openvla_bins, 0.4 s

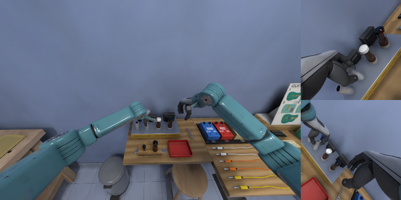R 186 84 561, 0 82 57, -23 -55 80, 38, tips 15 20 124, 24 73 125, 6 73 125. L -26 152 663, 0 82 57, -18 56 -81, 16, tips 16 -32 124, 24 -63 125, 7 -64 126. Base. Camera 608, 0 -82 -57

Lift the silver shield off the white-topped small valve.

128 128 128 128 128 128 101 128 128 128 128 128 128 128 128 128 128 128 128 128 128 128 4 128 130 129 128 127 129 128 127 129 128 128 128
